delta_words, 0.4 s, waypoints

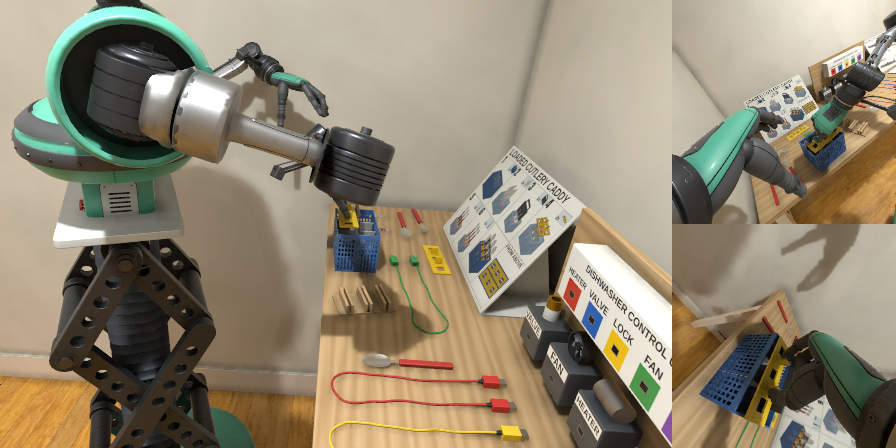R 56 449 1027, 51 86 -5, -3 7 100, 31, tips 16 15 125, 16 76 125, 6 45 63, -10 42 56, -22 42 51. L -71 276 1192, 25 87 -43, -89 38 25, 96, tips 15 12 123, 21 -106 124, 4 -106 125, -13 -107 122, -28 -104 102. Base. Camera 583, 3 43 90, 100 -7 0

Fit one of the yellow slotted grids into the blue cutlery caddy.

R right 3 down 9 away 1 tipaway 0 close 15t502530493i503470492m500500500r500500500l501499501 L right 0 B500500500
